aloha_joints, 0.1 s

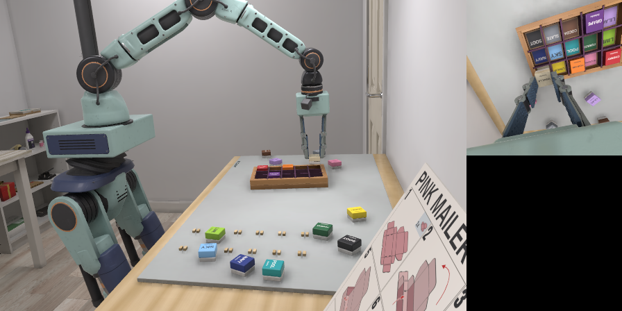R joints -17 55 -3 72 8 52 -87, 624 180 92, 0 7 -100, -99 -12 -1, 33. Torso joints 423. Base. Camera 706 -1052 401, -26 93 -24, 97 25 -8
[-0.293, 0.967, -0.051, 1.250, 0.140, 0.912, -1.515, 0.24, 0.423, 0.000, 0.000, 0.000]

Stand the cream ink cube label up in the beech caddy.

[-0.293, 0.971, -0.052, 1.249, 0.141, 0.909, -1.512, 0.18, 0.423, 0.000, 0.000, 0.000]
